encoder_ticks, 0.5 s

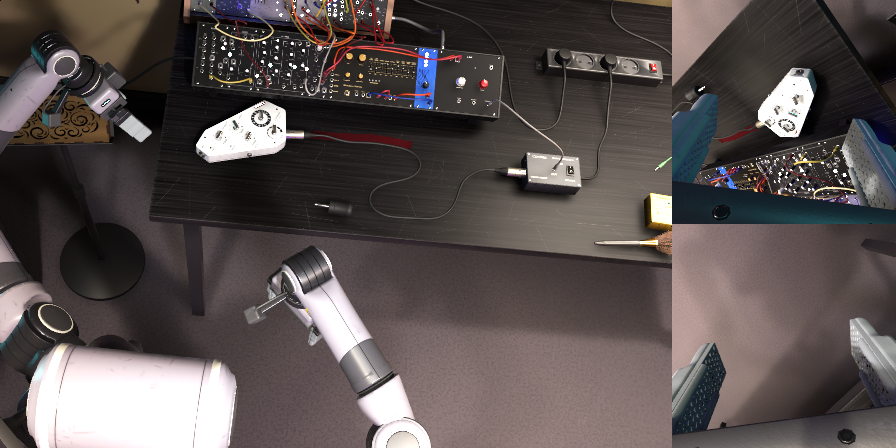R joints 101 0 -80 80 -81 101 -98, 401 45 961, 0 0 -100, 0 100 0, 94. L joints 42 86 -11 88 102 -98 -1, 407 516 999, 36 -28 -89, 15 96 -24, 94. Torso joints 269. Camera 16 -229 2347, 36 23 -90, 73 -67 12
3196,2048,1137,2958,1129,3203,932,94,2522,3022,1917,3048,3208,933,2031,94,269

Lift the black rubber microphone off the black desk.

3196,2048,1137,2958,1129,3203,931,94,2706,2758,1811,2880,3040,940,1899,94,269
